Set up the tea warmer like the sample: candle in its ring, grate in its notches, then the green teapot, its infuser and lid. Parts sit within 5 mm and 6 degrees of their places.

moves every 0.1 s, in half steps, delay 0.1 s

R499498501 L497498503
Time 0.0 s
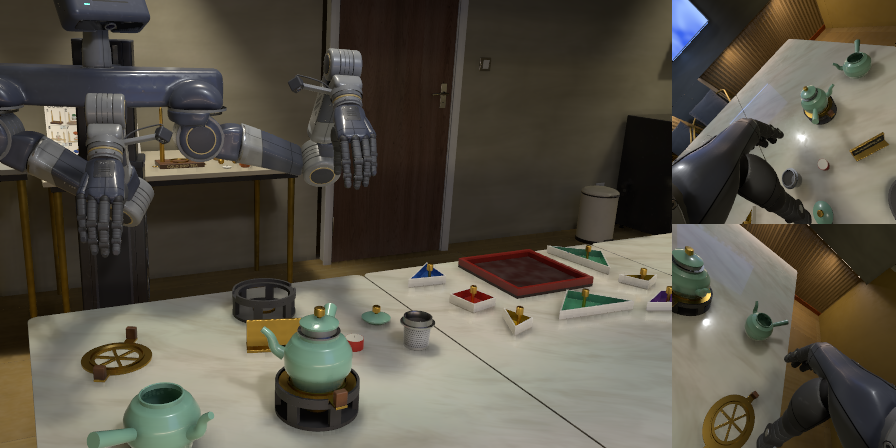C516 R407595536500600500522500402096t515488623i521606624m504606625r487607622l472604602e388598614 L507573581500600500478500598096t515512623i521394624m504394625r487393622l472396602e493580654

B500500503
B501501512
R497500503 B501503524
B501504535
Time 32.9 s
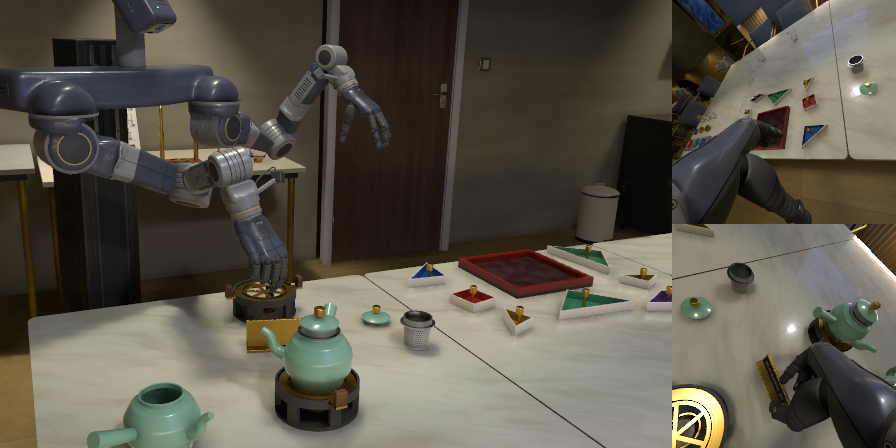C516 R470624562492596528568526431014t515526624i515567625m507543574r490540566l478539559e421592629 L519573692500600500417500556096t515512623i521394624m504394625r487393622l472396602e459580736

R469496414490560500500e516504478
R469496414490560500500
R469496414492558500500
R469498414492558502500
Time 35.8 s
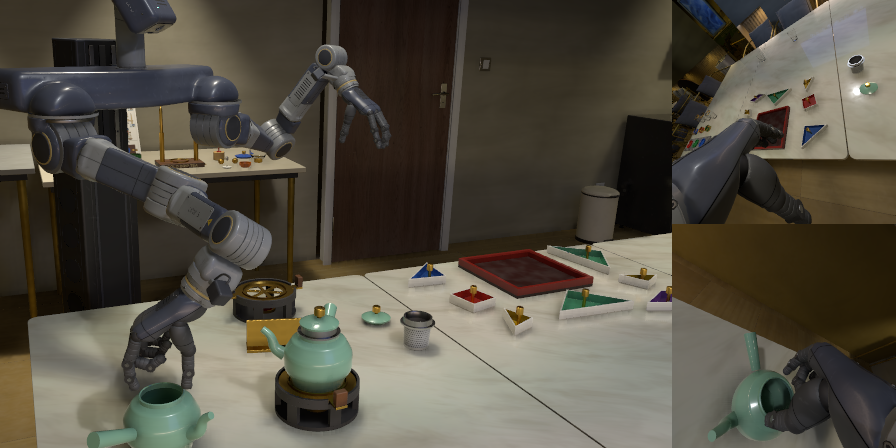C516 R442628471500600500401500485056t514503626i515593624m505554598r489542583l480538568e431577544 L519573692500600500417500556096t515512623i521394624m504394625r487393622l472396602e459580736

Rt500479486i505517489m501548493r500569499l489577500
Rt501492493l496550480
Rt501497496i502504497r501510494l500517485
R498502502t501502502i501496504m501496504r500496504l504498502
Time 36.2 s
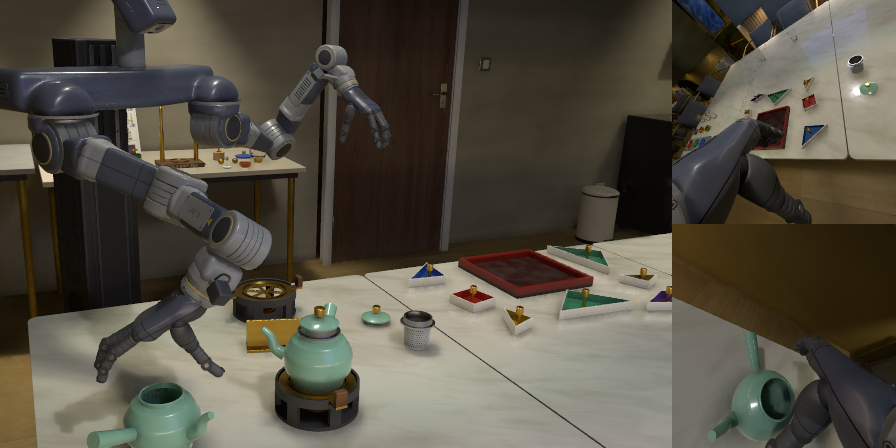C516 R442628471500600500401500484096t514465608i520628608m503629608r487628606l468619591e431577544 L519573692500600500417500556096t515512623i521394624m504394625r487393622l472396602e459580736

R498510502500500498500t500505504i501490508m500491508r500496504l503495505
R498520504t500505505i500495504m500496504r500495504l502495505
R498530504t500504504i500495504m500495504r500495504
R498540502i500498502m500497502
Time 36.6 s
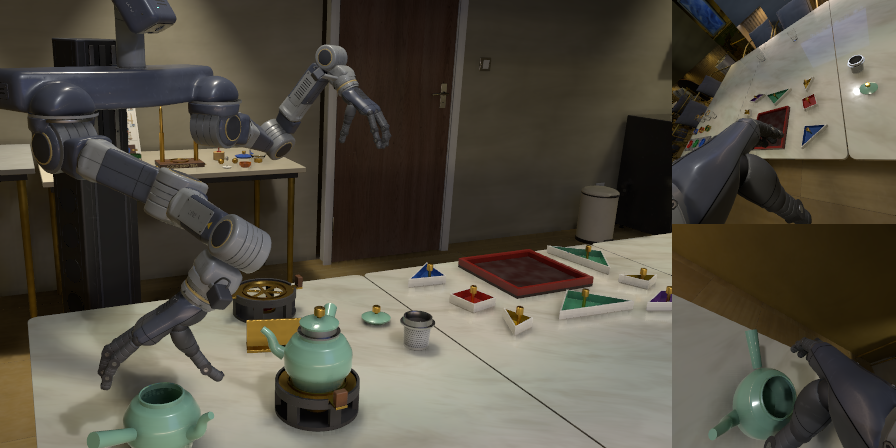C516 R442630472500600501401500484096t515468611i521622613m504623614r487625609l472616593e431579545 L519573693500600500417500556096t515512623i521394624m504394625r487393622l472396602e459580736

R498544500t500502502
R498542500t500503501
R498538500t500502500i500498501
R496532498t500508504i500494503m500497502
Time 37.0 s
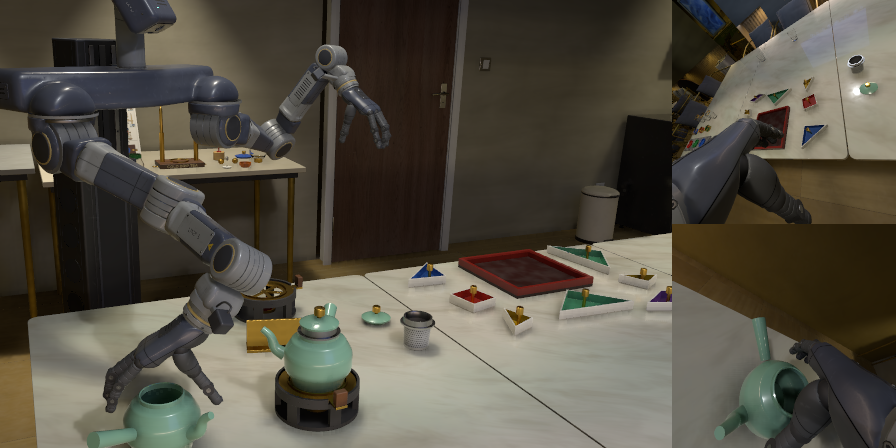C516 R442640472500600501401500484096t515472614i521620615m504621616r487621613l472615594e429582543 L519573692500600500417500556096t515512623i521394624m504394625r487393622l472396602e459580736

R496522500t500500501i500500501m500500501
R498514502i500501499
R498508500
R496504500t500499499i500501499
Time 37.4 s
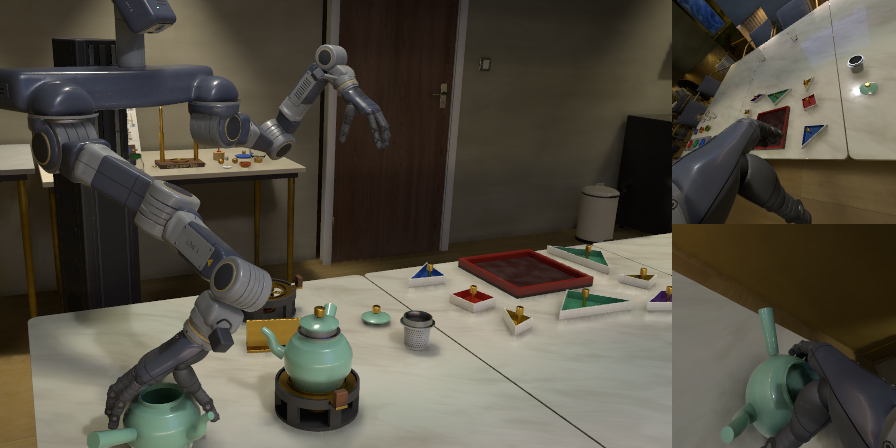C516 R442645472500600500401500485096t515475616i521619616m504620617r487621613l472615594e428584542 L519573692500600500417500556096t515512623i521394624m504394625r487393622l472396602e459580736

hold
hold
hold
hold
R498500500498500500500t500502502i500496503m500495503r500496503l500496503
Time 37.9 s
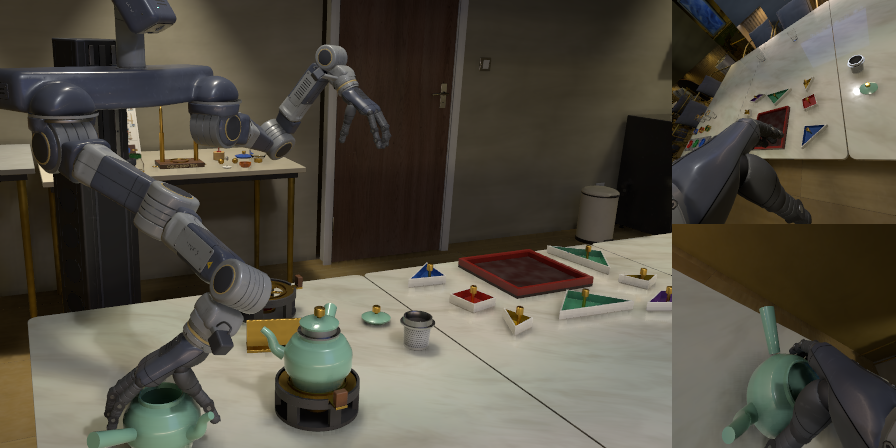C516 R442646472500600500401500484096t515474615i521620615m504620617r487621613l472615594e428584542 L519573692500600500417500556096t515512623i521394624m504394625r487393622l472396602e459580736

R496500500t500505503i500495504m500494504r500495504l500495504
Ri500495504r500495504l500495504
Ri500494504m500495504r500494504l499492505
R498500502t500502501i500493504m500494503r500494504l499493505
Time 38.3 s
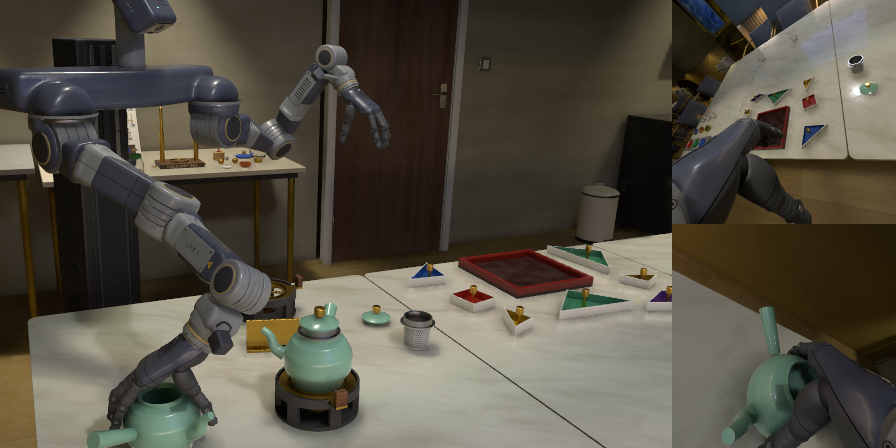C516 R442646471500600500401500485096t515478618i521615619m504615621r487616617l473608600e428585542 L519573692500600500417500556096t515512623i521394624m504394625r487393622l472396602e459580736

Rt500502501i500492504m500494503r500493503
Rt500503502i500496502m500494503r500493503l500495502
Rt500503502i500498501m500495502r500494502l500497501
Rt500505503m500495501l500501499
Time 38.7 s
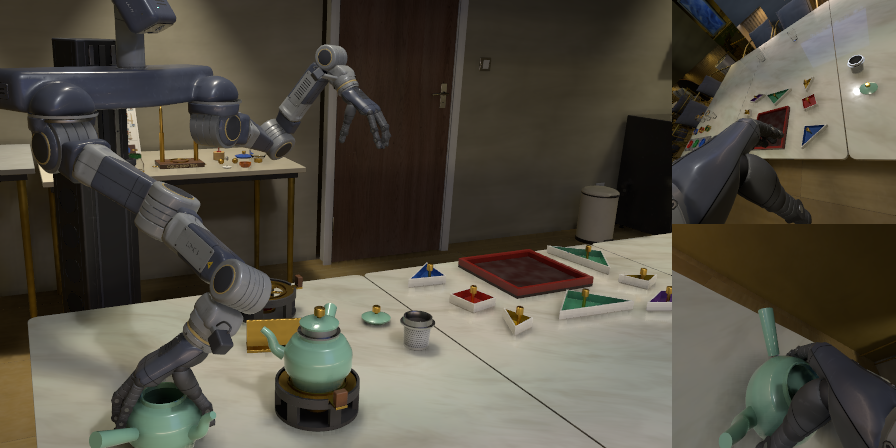C516 R442646472500600500401500485096t515481620i521609623m504608625r487608621l472599605e428585542 L519573693500600500417500556096t515512623i521394624m504394625r487393622l472396602e459580736

Rt500506503m500494500r500496501l500505498
Rt500507502i500495502m500498500r500496500l500502499
Rt500520504i500488504m500495501
Rt500533505i499481505m500490502r500496501
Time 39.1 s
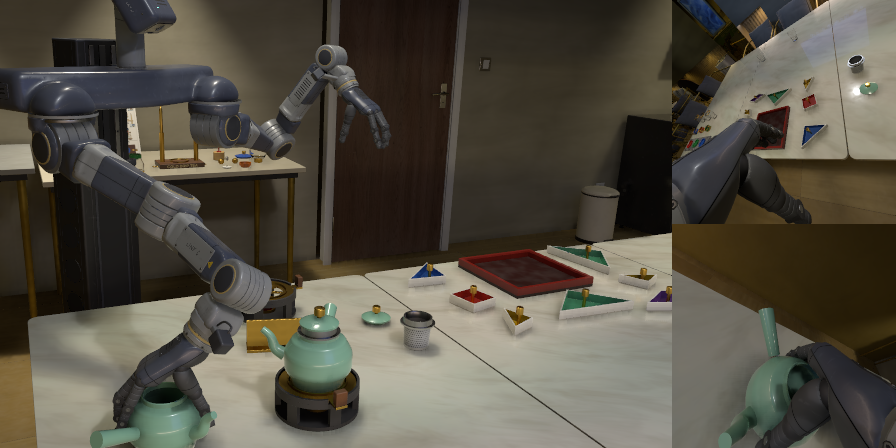C516 R442646472500600500401500484096t515483621i521609623m504606625r487604621l472601604e428585542 L519573693500600500417500556096t515512623i521394624m504394625r487393622l472396602e459580736

Rt500535504i499479505m500488502r501493501
Rm500487502r501492502
Rm501487501
Rt499532503
hold
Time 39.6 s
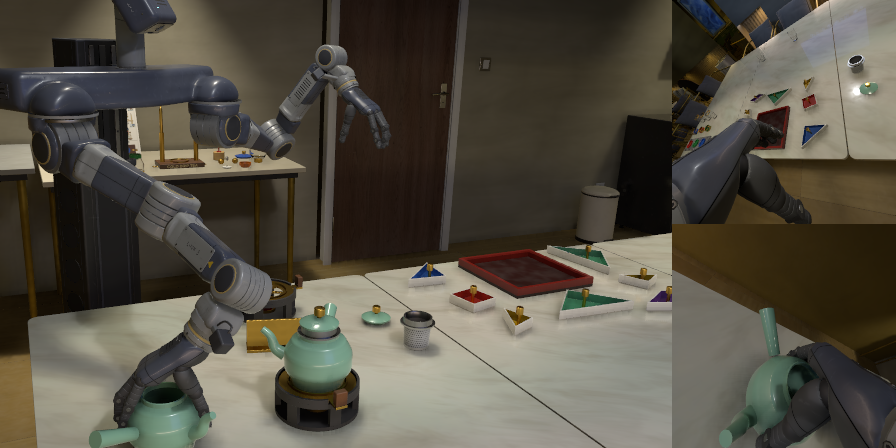C516 R442646472500600499401500485096t516487622i521607623m504607625r487605621l472601604e428585542 L519573693500600500417500556096t515512623i521394624m504394625r487393622l472396602e459580736

R498500500
R498494500
R498482502t497530503m501484502e508488506
R496460502
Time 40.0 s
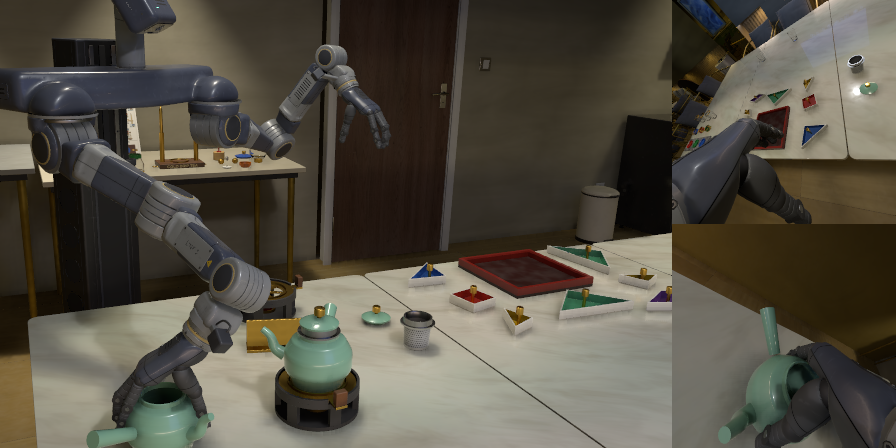C516 R442645472501600500401500485096t517488623i521608623m504608625r487606621l472601604e428584542 L519573692500600500417500556096t515512623i521394624m504394625r487393622l472396602e459580736

R492438504
R482418512t495530503
R472406522
R458408534e531488558
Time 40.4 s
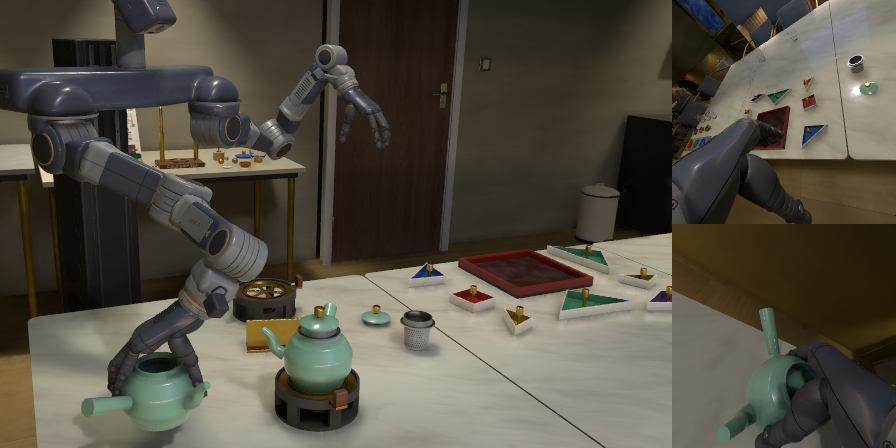C516 R440631473501600500401500484096t517487623i522608623m504608625r487606621l472601604e432581548 L519573692500600500417500556096t515512623i521394624m504394625r487393622l472396602e459580736

R446414547e529492564
R433426555e523502566
R425438561e515514562
R423456563e511516558
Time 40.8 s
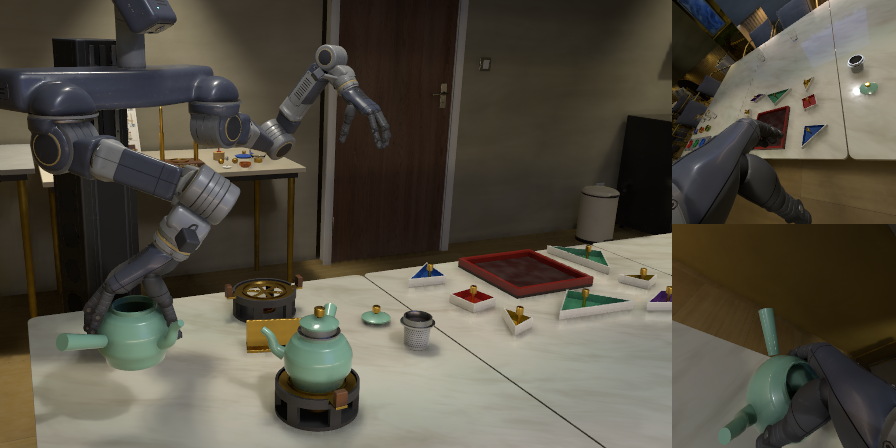C516 R428614484501600499401501484096t516488623i522608623m504608625r487606621l472601604e439580562 L519573693500600500417500556096t515512623i521394624m504394625r487393622l472396602e459580736

R425472561t495529503r502491502e507518554
R435490551e500524544
R448502539e496524532
R464510524e496520522
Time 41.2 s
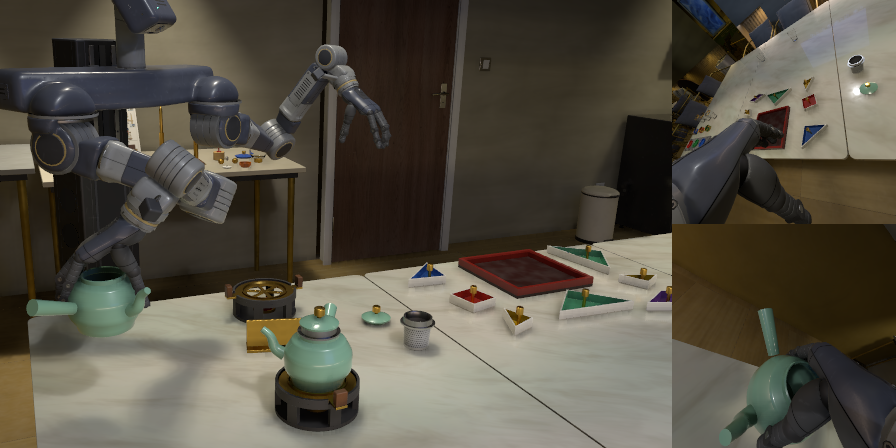C516 R413609497501600499401501484096t515487622i522608623m504608625r487606621l472601604e440584574 L519573693500600500417500556096t515512623i521394624m504394625r487393622l472396602e459580736

R480512512e496516512
R492508504e498506504
R496500500
hold
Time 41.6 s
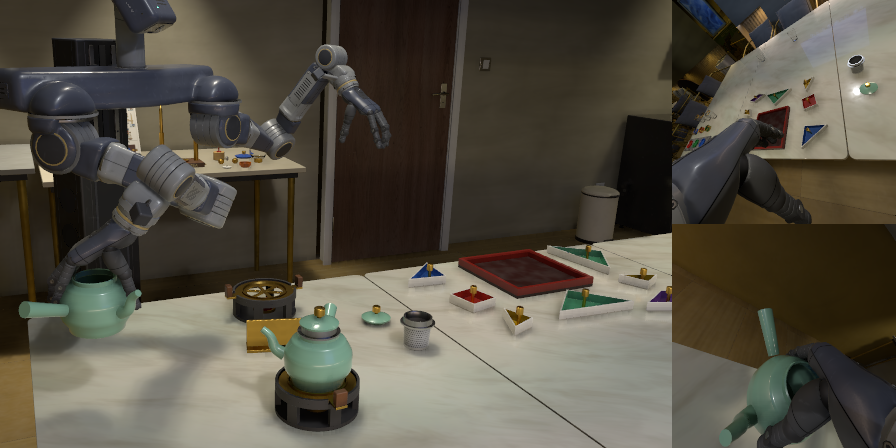C516 R410611499500600500401500484096t514487622i522608623m504608625r487606621l472601604e439587577 L519573692500600500417500556096t515512623i521394624m504394625r487393622l472396602e459580736

hold
Rt497528503i497479505r503490502 B500501501
B498505507
B495514519
R498496504 B491525533
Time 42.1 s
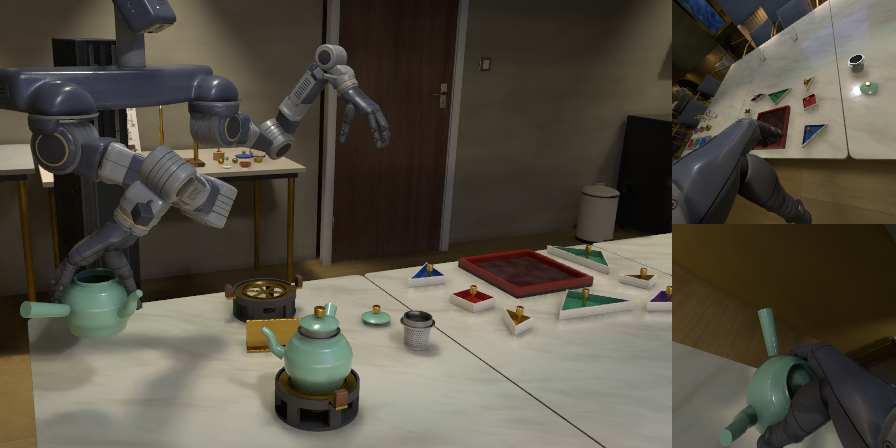C516 R411611500500600500401500484096t515487622i522608623m504608625r487606621l472601604e440587578 L519573694500600500417500555096t515512623i521394624m504394625r487393622l472396602e458580738

B487535546
B484542557
B481547564
B480551569
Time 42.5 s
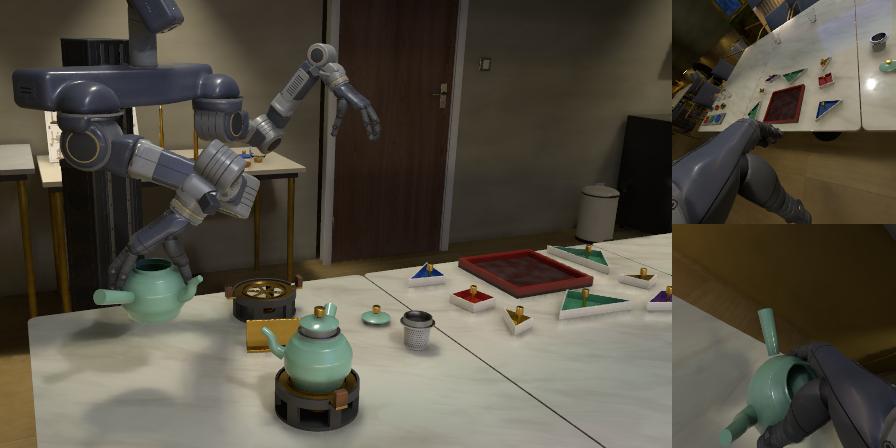C516 R433611520500600500404500471096t515487622i521608623m504608625r487606621l472601604e451587602 L514573727500600500410500544096t515512623i521394624m504394625r487393622l472396602e447580762

B479552572
Rt498527503m502483502r502489503 B479552572
B479550569
B481546563
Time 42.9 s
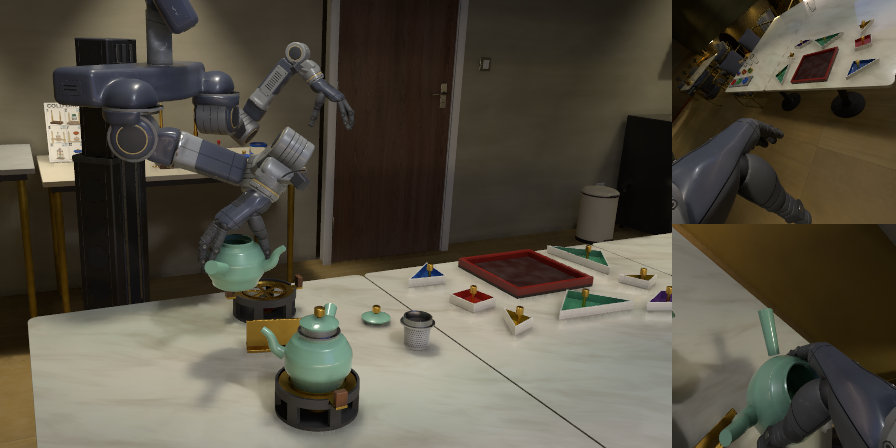C516 R461611558500600500413500451096t515487622i521608623m504608625r487606621l472601604e461587642 L495573778500600500403500523096t515512623i521394624m504394625r487393622l472396602e423580798

B484540554
Rr502491502 B488532543
B492523532
B495513519
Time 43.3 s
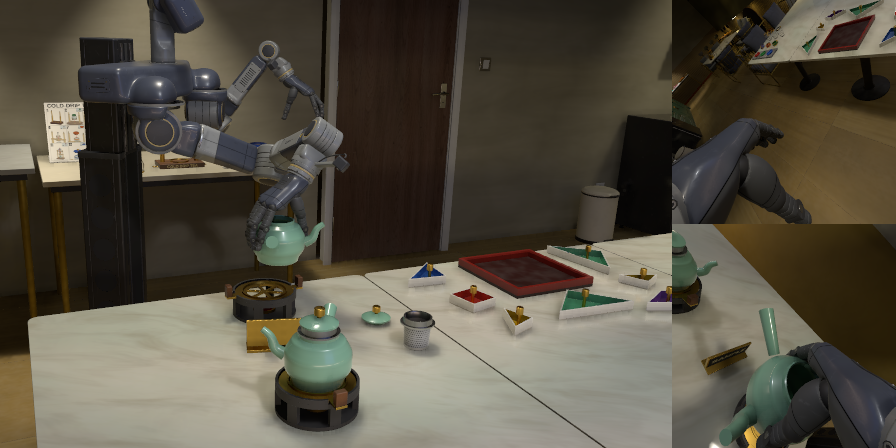C516 R477611593500600499423500437096t515487622i521608623m504608626r487606622l472601604e463587674 L473573815500600499400500506096t515512623i521394624m504394625r487393622l472396602e399580821

hold
hold
hold
Rt497526503i497479505
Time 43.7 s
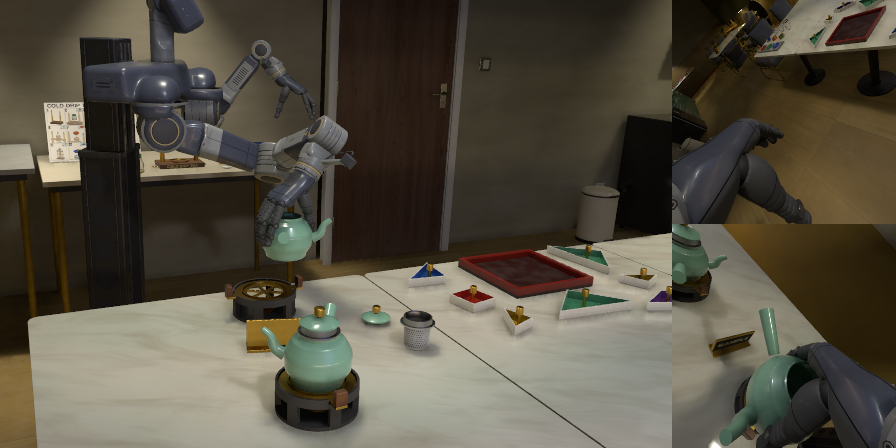C516 R479611598500600500425500434096t515487622i521608623m504608626r487606622l472601604e463587680 L468573820500600500400500503096t515512623i521394624m504394625r487393622l472396602e394580825

hold
hold
hold
hold
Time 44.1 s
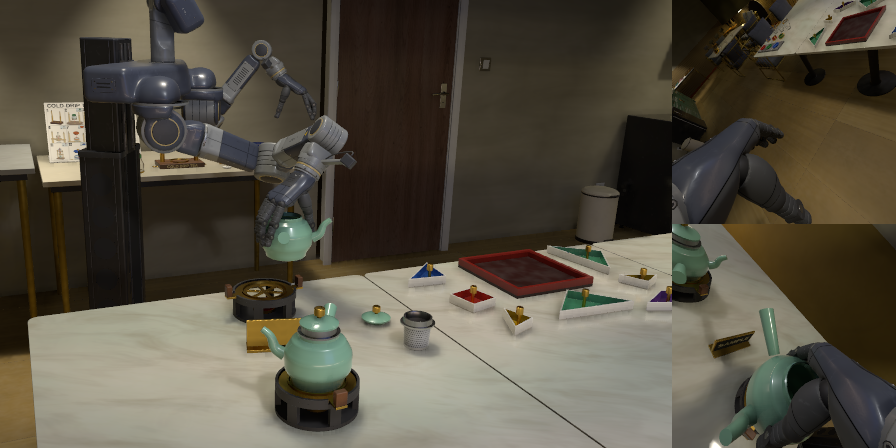C516 R479611599500600500425500434096t515487622i521608623m504608626r487606622l472601604e463587680 L468573821500600500400500503096t515512623i521394624m504394625r487393622l472396602e394580825

R497498498500496500500
R493498500500492500500
R489498503500486500500
R487500502498480499500t496525503m502483501r502490502
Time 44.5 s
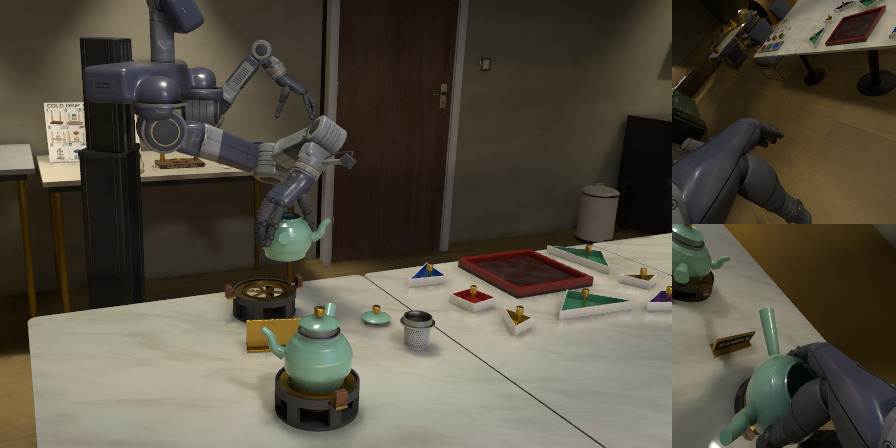C516 R479611599500600500427500432096t515487622i521608623m504608626r487606622l472601604e462588681 L469573820500600500400500503096t515512623i521394624m504394625r487393622l472396602e394580825

R483502504499472497500
R479506503501464498500
R479508503500460500500
R479510503498458499500e468520529
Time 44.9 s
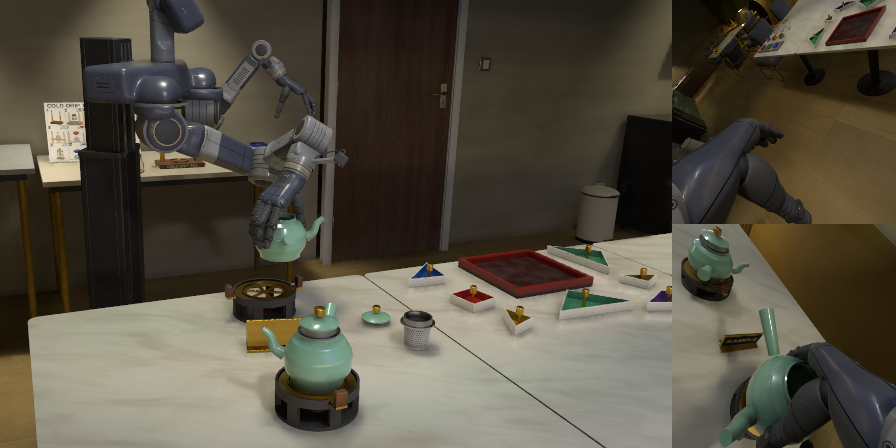C516 R476612600501600500443501418096t515487622i521608623m504608626r487606622l472601604e457592686 L468573821500600500400500503096t515512623i521394624m504394625r487393622l472396602e394580825

R481512505498458499500e468518529
R481514505500458500500e468518525
R482516503501458498500e471518520
R485518502501458498500e473518516
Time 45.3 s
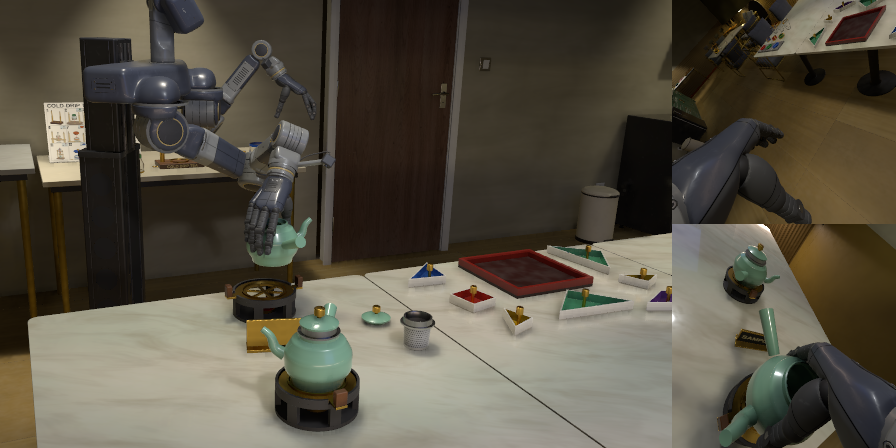C516 R472615601502600500472500404096t515487622i521608623m504607626r487606622l472601604e450596692 L468573821500600500400500503096t515512623i521394624m504394625r487393622l472396602e394580825

R487518502500458500500
R489518503500458500500
R490520501501458498500
R491520499501458498500
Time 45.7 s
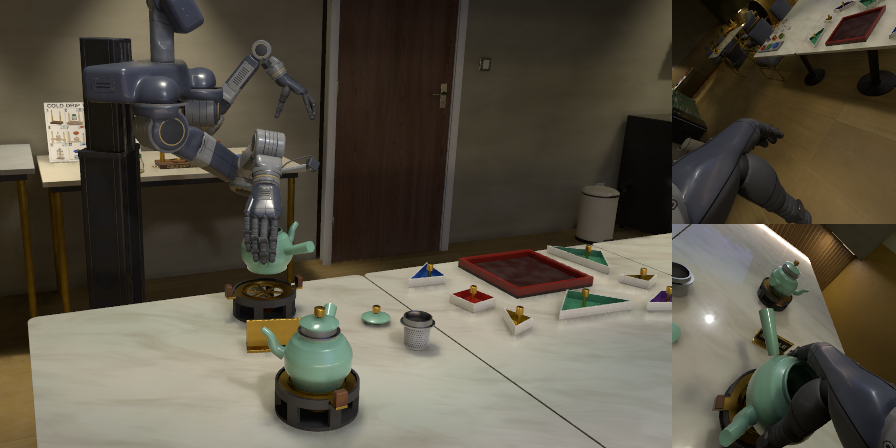C516 R469620602502600501505501400096t515487622i521608623m504607626r487606622l472601604e445600695 L468573821500600500400500503096t515512623i521394624m504394625r487393622l472396602e394580825

R493520500501460498500
R494520499501462498500
R496516500500468500500
R497510498500476500500
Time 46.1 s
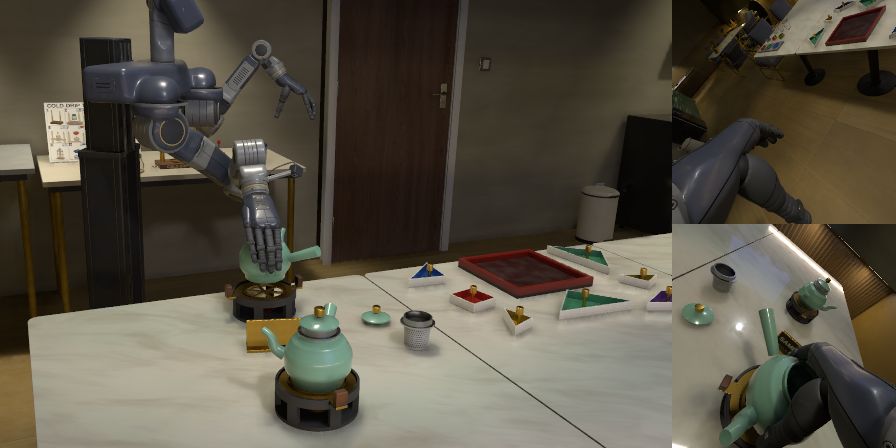C516 R468625602503600502535501406096t515487622i521608623m504607626r487606622l472601604e442605693 L468573821500600500400500503096t515512623i521394624m504394625r487393622l472396602e394580825

R498506499501484498500
R498504499501490498500
hold
hold
